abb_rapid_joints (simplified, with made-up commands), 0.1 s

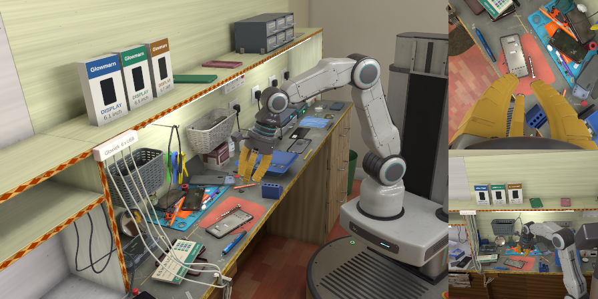R joints 21 13 95 51 151, 490 -164 122, 34 -13 -93, 11 -98 18, 26. Torso joints 145. Camera 1126 675 682, -51 -76 -40, -81 58 -8
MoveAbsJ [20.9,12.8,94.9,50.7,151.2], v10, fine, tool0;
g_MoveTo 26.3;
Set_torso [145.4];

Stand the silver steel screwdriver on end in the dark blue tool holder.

MoveAbsJ [21.0,12.8,93.9,51.8,151.1], v200, fine, tool0;
g_MoveTo 24.8;
Set_torso [120.5];
